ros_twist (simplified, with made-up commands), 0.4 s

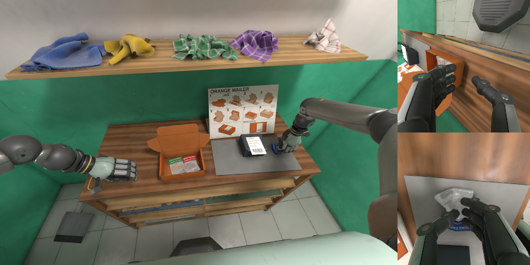R 554 -542 828, 0 0 -100, -99 -11 0, 3, tips 0 -17 144, 23 3 146, 0 3 146, -23 1 146. L 424 237 956, 7 -58 -81, -10 81 -58, 30, tips 0 25 145, 23 -23 146, 0 -23 147, -23 -23 146. Base. Head -7 48. Camera 132 -9 1509, 66 -8 -74, -12 -99 0

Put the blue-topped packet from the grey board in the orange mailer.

right_twist: {linear: {x: 0.001, y: -0.002, z: 0.051}, angular: {x: -0.01, y: -0.03, z: -0.01}}
right_gripper: {position: 0.000}
right_thumb: {thumb_x: 0.000, thumb_y: 0.000, thumb_z: 0.000}
right_index: {index_x: 0.000, index_y: 0.000, index_z: 0.000}
right_middle: {middle_x: 0.000, middle_y: 0.000, middle_z: 0.000}
right_ring: {ring_x: 0.000, ring_y: 0.000, ring_z: 0.000}
left_twist: {linear: {x: 0.001, y: -0.001, z: 0.000}, angular: {x: 0.00, y: 0.00, z: 0.00}}
left_gripper: {position: 0.030}
left_thumb: {thumb_x: 0.000, thumb_y: 0.000, thumb_z: 0.000}
left_index: {index_x: 0.000, index_y: 0.000, index_z: 0.000}
left_middle: {middle_x: 0.000, middle_y: 0.000, middle_z: 0.000}
left_ring: {ring_x: 0.000, ring_y: 0.000, ring_z: 0.000}
cmd_vel: {linear: {x: 0.000, y: 0.000}, angular: {z: 0.000}}
head: {pan: 0.00, tilt: 0.00}
